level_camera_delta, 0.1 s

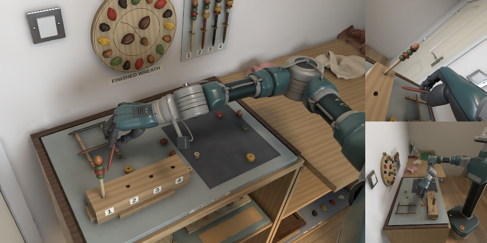R -137 638 626, -49 86 13, -86 -46 -22, 2, tips 15 37 125, 25 54 127, 6 54 125, -10 43 56, -22 42 51. Base. Camera 785, 3 67 74, 100 -5 0

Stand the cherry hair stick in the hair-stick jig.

R505494491515487500498t502511497i497493497m500498499r500500500l500500500 B500500500
